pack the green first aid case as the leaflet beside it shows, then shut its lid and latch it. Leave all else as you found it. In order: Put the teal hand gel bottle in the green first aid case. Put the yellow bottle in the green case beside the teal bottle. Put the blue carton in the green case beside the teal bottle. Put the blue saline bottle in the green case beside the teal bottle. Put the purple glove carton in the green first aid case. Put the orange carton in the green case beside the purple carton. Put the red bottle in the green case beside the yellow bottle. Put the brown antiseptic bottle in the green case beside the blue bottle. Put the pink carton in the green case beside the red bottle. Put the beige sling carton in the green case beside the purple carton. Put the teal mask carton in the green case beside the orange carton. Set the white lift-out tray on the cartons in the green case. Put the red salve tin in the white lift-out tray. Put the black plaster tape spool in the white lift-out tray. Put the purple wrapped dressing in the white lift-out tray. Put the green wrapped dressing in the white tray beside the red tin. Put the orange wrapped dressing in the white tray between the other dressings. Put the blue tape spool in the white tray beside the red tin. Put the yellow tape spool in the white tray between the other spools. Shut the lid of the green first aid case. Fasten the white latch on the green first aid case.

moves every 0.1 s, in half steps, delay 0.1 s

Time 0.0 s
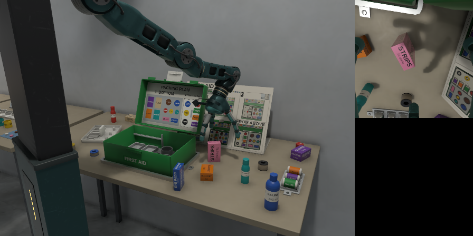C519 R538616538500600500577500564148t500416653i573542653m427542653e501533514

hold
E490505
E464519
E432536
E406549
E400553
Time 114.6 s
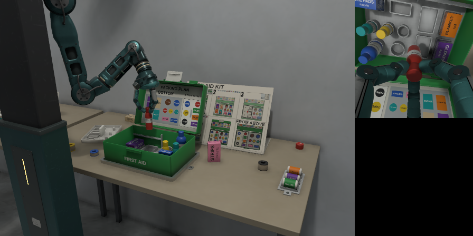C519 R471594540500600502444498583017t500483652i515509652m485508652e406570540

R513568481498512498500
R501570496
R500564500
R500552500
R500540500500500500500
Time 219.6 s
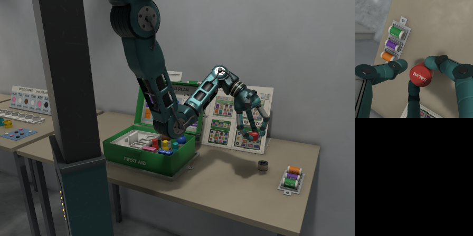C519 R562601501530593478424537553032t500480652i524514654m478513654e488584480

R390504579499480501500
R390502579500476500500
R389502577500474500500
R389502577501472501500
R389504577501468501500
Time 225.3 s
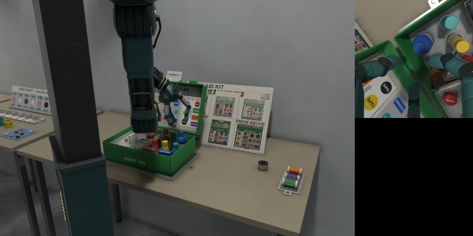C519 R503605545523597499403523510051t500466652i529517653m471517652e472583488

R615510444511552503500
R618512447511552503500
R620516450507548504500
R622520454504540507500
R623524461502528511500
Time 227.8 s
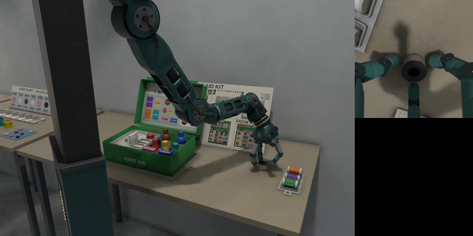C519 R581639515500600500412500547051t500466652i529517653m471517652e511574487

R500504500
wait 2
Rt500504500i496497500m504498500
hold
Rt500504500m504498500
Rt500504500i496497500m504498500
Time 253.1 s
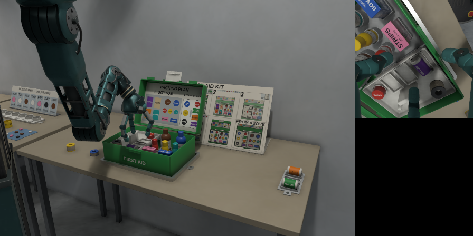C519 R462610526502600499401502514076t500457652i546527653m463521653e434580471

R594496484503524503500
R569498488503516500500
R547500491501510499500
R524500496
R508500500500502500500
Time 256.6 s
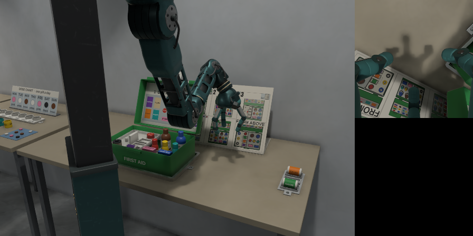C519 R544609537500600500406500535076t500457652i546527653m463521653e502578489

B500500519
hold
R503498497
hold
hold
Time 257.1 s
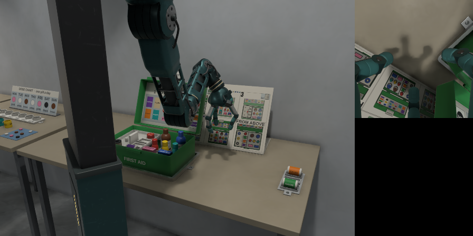C519 R541609540500600500405500532076t500457652i546527653m463521653e500578490

hold
hold
R499500499
hold
hold
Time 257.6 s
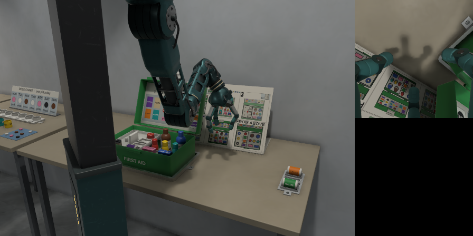C519 R541609540500600500405500532076t500457652i546527653m463521653e500578490

hold
R516504487500510500500t500505500i496498500m505497500
R534508472500524503500t500510500i491495500m510494500
R558516451500538503500t500511500i490494500
R578520437500548503500t500505500i490494500m505497500
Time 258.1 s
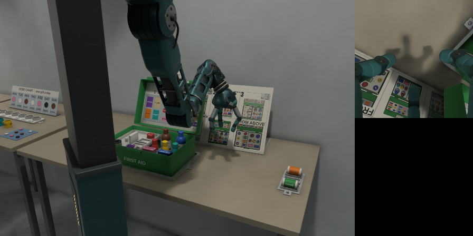C519 R547611534498600500411498546060t500466652i540523653m471517653e503578489

R590522423501552501500t500503500i489494500m503498500
R592522417500554500500t500501500i493496500
R592522411500556497500t500505499i497498499m506497498
R590518409500556497500t500501500i498499500m500500499
R587516403499554496500m501500500
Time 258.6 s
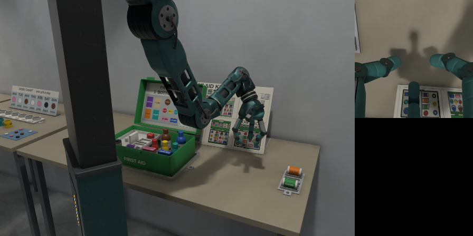C519 R571616513499600502443497582045t500471652i531518652m476514652e515576483

R581516400499552496500i496498501m498501501
R576516397499552496500i497498500
R567518400497552497500
R553526411497546500500
R537532432497538503500
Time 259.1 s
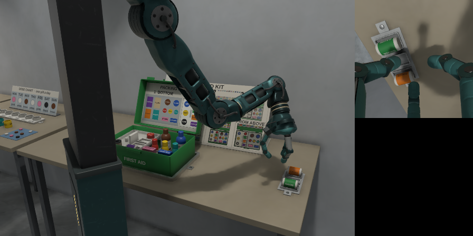C519 R590622485500600501489499599045t500469652i527516653m474515653e528572475

R521536462499522501500
R509534486
R500522497499502499500
hold
hold
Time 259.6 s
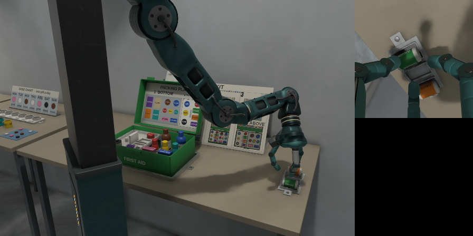C519 R592628482500600500496500600045t500469652i527516653m474515653e531571474

hold
R500516497500502500500
R499534496501504501500
R499542496
R501540499
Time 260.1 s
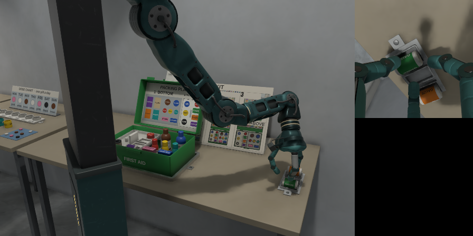C519 R592634481499600500498500600045t500469652i527516653m474515653e531571474

R500532500
R499524501
R499514501
hold
hold
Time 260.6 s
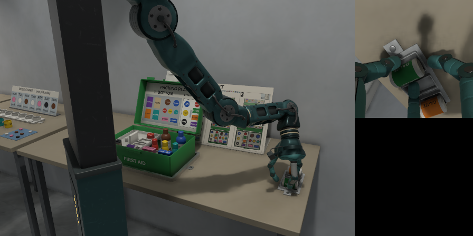C519 R592639481500600500498500600045t500469652i527516653m474515653e532570474

hold
Rt500504501i498499501m503499501
hold
Rt500505501i497499501
Rt500504499i497498500m503498500
Rt500503499i497498500m503498500
Ri496498500m503498500
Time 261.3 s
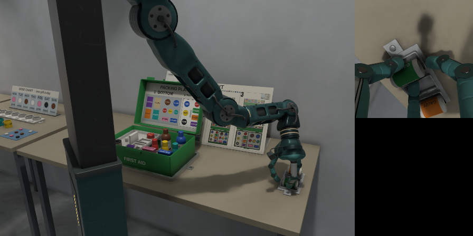C519 R592639481500600500498500600036t500475653i524514653m477513654e532570474

Rt500502500i496498500m503498500
Rt500503500i496498500m503498500
Ri496497499m504498500
Rt500504499
hold
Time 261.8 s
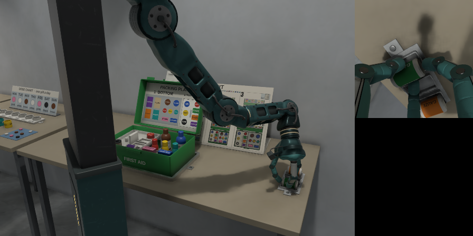C519 R592639481500600500498500600030t500476653i519511653m478513655e532570474

Rt500504498
R500500500
R500496500
R500492500
R500488500
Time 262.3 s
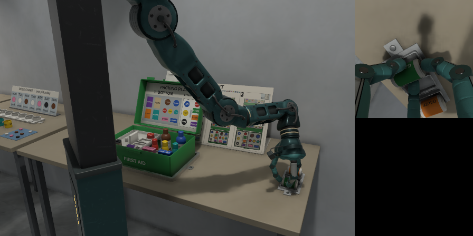C519 R592638481500600500498500600030t500477652i518510653m477513655e532570474

R500484500
R500476500
R500470500
R500478500
hold
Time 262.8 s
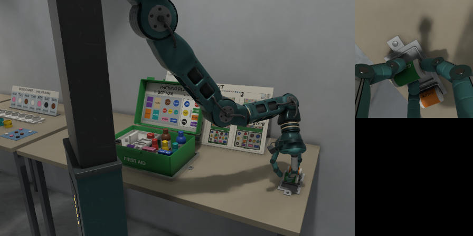C519 R592632481500600500498500600030t500477652i518510653m477513655e531571474

hold
hold
R494482506501498499500
R484466515501492499500
R462456538503478494500
R439458558504466493500
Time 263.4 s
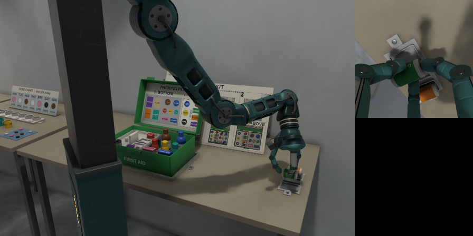C519 R590628484501600501494499600030t500477652i518510653m477513655e526574474

R419464575504454493500
R410470580504446493500
R403472582504442493500
R402474577501442493500
R399474574501442493500
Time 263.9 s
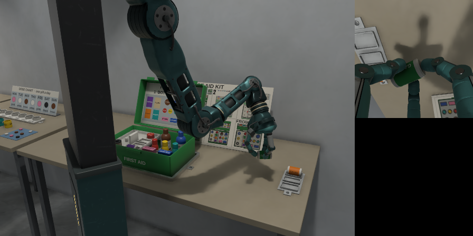C519 R568619503506600506451498587030t500478652i518510653m477513655e506582474

R396474572503440492500
R395472567501436490500
R392472564499434490500
R392474562499434490500
R392474559499434490500
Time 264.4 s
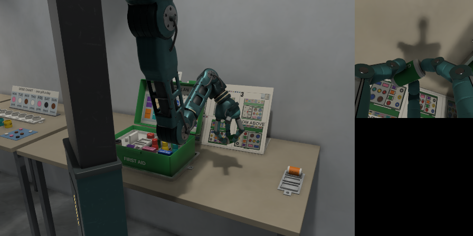C519 R541612521511599510412505548030t500478652i518510653m477513655e492585470

R394476555497432489500
R396478549499432487500
R402480543497432489500
R411484538494434489500
R418486536494432489500
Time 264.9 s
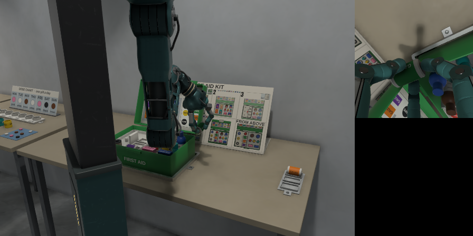C519 R514606534514598515402516489030t500478652i518510653m477513655e485586467

R422490532494432489500
R426494528493434487500
R428496526492434486500
R428498524492434486500
R428500524492434486500
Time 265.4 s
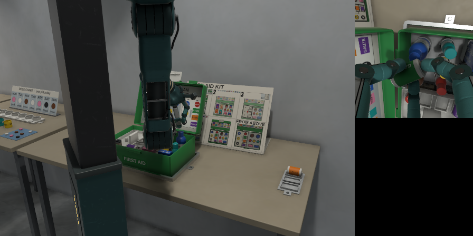C519 R495604542517597517428524435030t500478652i518510653m477513655e482587465

R425504524492434486500
R423506525492434486500
R419512524493434484500
R418518522493436484500
R424526519494446486500
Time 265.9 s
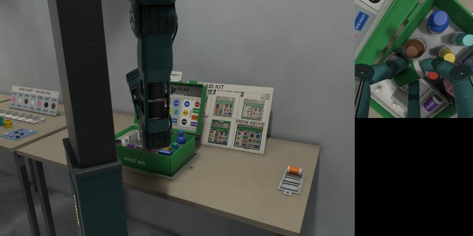C519 R475606548520596521482525405030t500478652i518510653m477513655e480586465

R438534517496458487500
R460544511497474491500
R482550504499488499500
R497548500
R501538499
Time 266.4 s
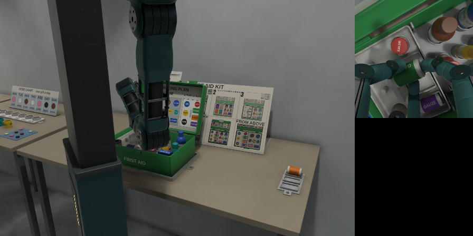C519 R463616551522595523510522403030t500478652i518510653m477513655e480587464

R501520499500500500500
R500506500
hold
hold
R501500501501500501500
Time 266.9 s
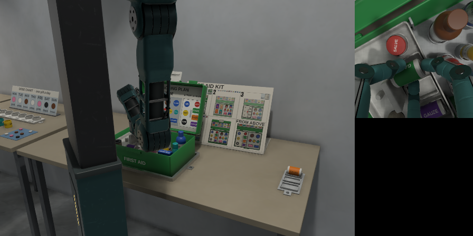C519 R463620551522595523510522403030t500478652i518510653m477513655e480587463

R501502504503502503500
R501510504
R501518501
R500520500
R500516500
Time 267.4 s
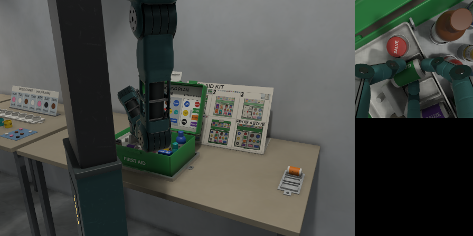C519 R463622552521595524509523403030t500478652i518510653m477513655e481587462

hold
Rt500498500i498499499
Ri497498499
R503504500t500498501i496498499
R503504500t500494500i500500499m497501500
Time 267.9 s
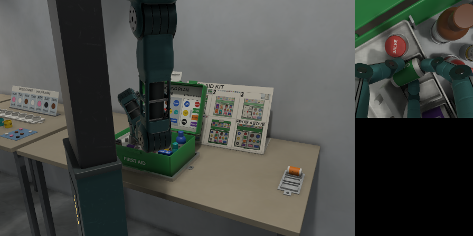C519 R463623552520595524509523403030t500475653i517510652m479512654e481587462

Rt500495500i503502500
Rt500497499i503501500
Ri503502500m495503501
Rt500501500m494503502
Rt500501500
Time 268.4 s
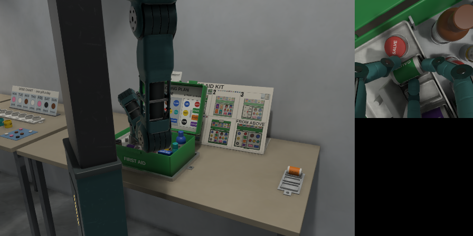C519 R463624552521595524509523403035t500470652i519511652m479512653e481587462

Ri500500501
Rt500501500
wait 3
R500484500t500498500i507504500m494503499
R501464499m493504498
R506446500499500499500t500498500
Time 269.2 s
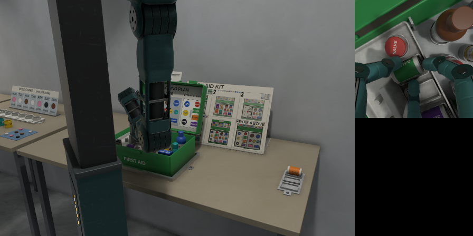C519 R464620552521595524509523403042t500470652i524514653m474515653e480587463

R513442499499504499500m499501499
R538448493496512499500
R569460488493520499500
R599470481494532503500
R618474477499544510500
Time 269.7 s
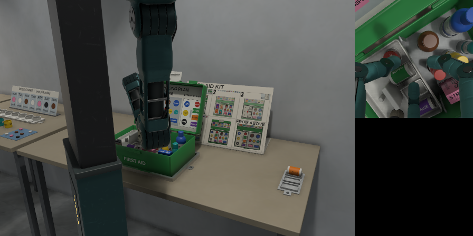C519 R480608548523596517491519402045t500469652i527515653m473516652e481586466

R625480472506554514500
R626486471514560514500
R626496471518558510500
R623504474517550503500
R619520484500522486500
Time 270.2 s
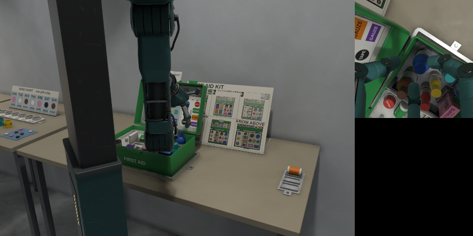C519 R509606542521596518448526418045t500469652i527515653m473516652e485587460

R615536494480500474500
R612546502472506483500
R605548503475528500500
R589540499486548511500
R574530495499560513500
